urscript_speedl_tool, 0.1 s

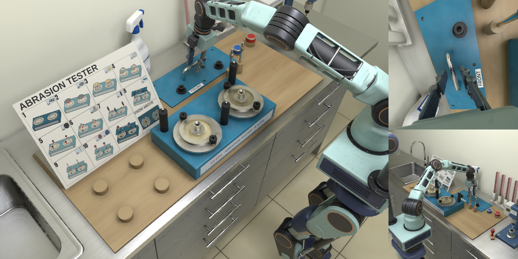R 13 932 1127, -14 98 14, 68 20 -70, 38. Base. Camera 1002, 1 76 65, 100 -1 0

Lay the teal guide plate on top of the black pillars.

speedl(in_tool([0.000, 0.000, 0.000, 0.00, 0.00, 0.00]), a=5)
rq_move(255)
set_base([0.000, 0.000, 0.00])
